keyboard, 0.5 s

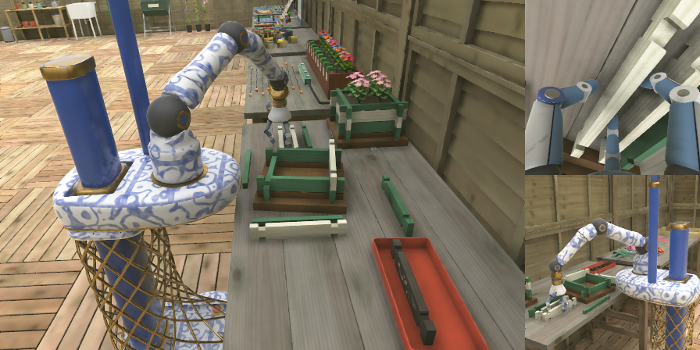R 42 630 1394, 0 100 0, 100 0 -1, 63, tips 0 -28 146, 39 22 147, -39 22 147. Base. Camera 661, -3 49 87, 100 5 0

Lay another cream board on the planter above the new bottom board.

> x19 thumb 0 9 2 index -10 -6 0 middle 10 -6 0
